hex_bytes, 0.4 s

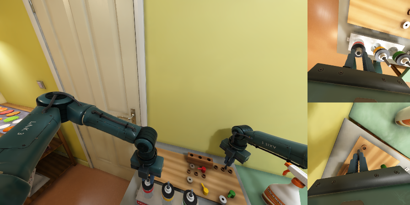R 401 526 366, 0 100 0, 44 0 -90, 6. L -23 447 244, 0 100 1, 95 0 -31, 24. Base. Camera 588, 0 42 91, 100 0 0

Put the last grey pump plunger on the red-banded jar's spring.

7D27FA671800800800F348436E4733800800800C8D800800800
